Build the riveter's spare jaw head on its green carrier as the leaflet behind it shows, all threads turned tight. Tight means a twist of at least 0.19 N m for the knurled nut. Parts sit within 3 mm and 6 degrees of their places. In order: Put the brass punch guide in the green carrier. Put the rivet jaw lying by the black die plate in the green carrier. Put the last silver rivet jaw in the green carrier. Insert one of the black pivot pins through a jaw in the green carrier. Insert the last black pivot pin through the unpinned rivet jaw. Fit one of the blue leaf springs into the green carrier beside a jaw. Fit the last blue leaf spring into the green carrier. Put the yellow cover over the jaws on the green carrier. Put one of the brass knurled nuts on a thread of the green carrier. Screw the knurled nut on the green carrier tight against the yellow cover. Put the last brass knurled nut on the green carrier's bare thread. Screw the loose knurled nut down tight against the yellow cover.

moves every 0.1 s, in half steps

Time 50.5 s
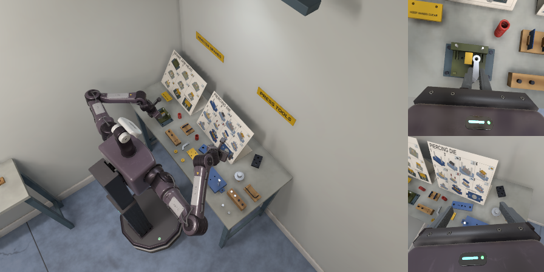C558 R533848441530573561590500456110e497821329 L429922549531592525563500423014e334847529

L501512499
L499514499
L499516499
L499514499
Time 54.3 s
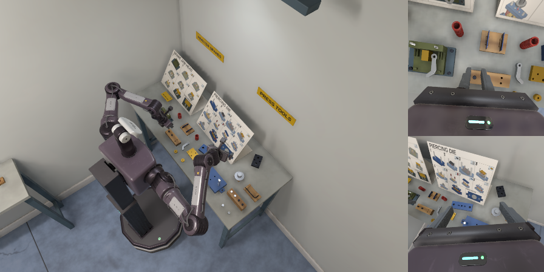C558 R534848441530573561590500455110e497822329 L450915525529593525565500424022e368839539

L564498420e627438487
L564498420497498503500e624434473
L562500421e620432456
L557504427499498501500e609454451
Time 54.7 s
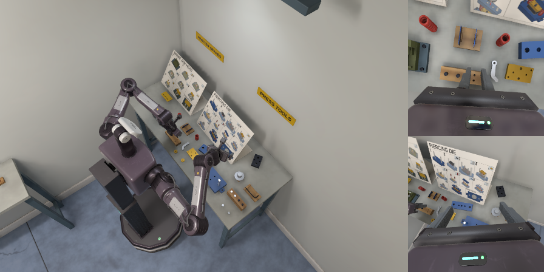C558 R534848441530573561590500455110e497822329 L464915508526594524567500426022e395825533

L545518440e582486462
L532534456497498500500
L516546477
L505550491
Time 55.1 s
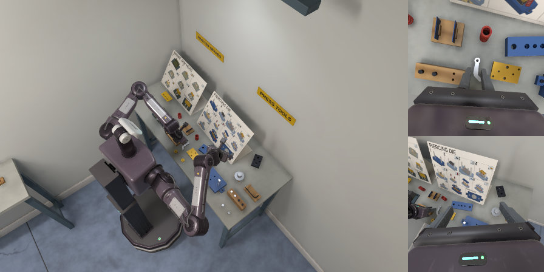C558 R534848441530573561590501456110e497822329 L474922496524594523568500427022e410826527

L499538499
L497522500
L497510497
hold
